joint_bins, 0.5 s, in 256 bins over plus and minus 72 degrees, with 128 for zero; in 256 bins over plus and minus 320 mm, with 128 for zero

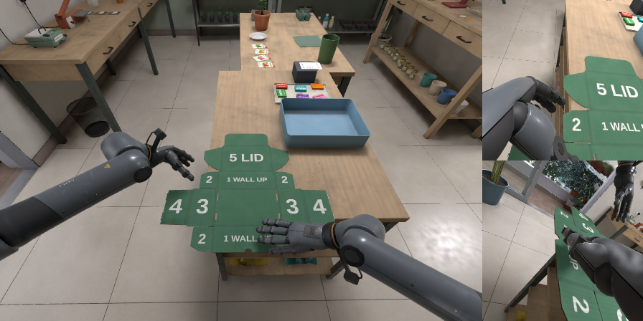R joints -8 61 -36 129 65 -39 -34, 357 -143 785, 3 14 -99, 35 93 14, 27, tips 58 103 74, 33 140 100, 6 153 102, -22 144 97. L joints 25 61 -42 110 57 -47 81, 576 166 891, -10 -68 -73, -90 -25 35, 86, tips 16 5 123, 28 -98 125, 6 -98 124, -17 -98 121. Torso joints 686. Base. Head 0 49. Camera 128 0 1438, 66 0 -75, 0 -100 0

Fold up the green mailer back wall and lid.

129 127 124 126 141 133 108 71 128 128 128 128 129 127 128 128 128 128 128 128 135 119 128 120 123 120 152 242 128 129 128 128 127 128 128 127 128 128 127 128 128 128 128 128 128 128
